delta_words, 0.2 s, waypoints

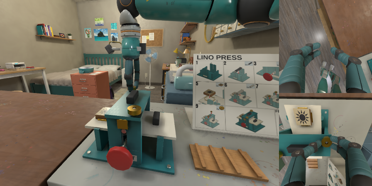R -26 105 390, 0 100 0, 14 0 99, 21, tips 0 -19 146, 12 20 146, -12 20 147. L -402 50 37, -34 91 24, 58 0 82, 27, tips 0 22 146, 12 -21 147, -12 -21 147. Base. Head -31 19. Camera 269, 0 32 95, 100 0 0

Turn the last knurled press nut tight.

R cw 28 close 17t500531483i500475490m500477490 L up 1 tipaway 0 close 1t500499500i500500500m500500500 B500500500 E501500
